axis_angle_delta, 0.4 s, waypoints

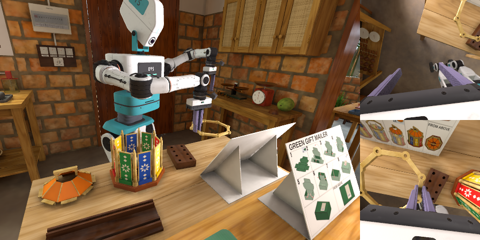R 481 -20 170, 1 0 -100, -40 -92 -1, 13. L 350 375 300, 0 0 -100, 0 -100 0, 128. Base. Camera 849 -808 538, -48 80 -35, 84 53 6

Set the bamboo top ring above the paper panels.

right position: -4.1 -13.0 4.3; rotation: -0.03 0.03 1.00 14.1; gripper: 0.0
left position: 0.0 0.0 0.0; rotation: 0.97 -0.23 -0.02 0.1
base: 0.0 0.0 0.0
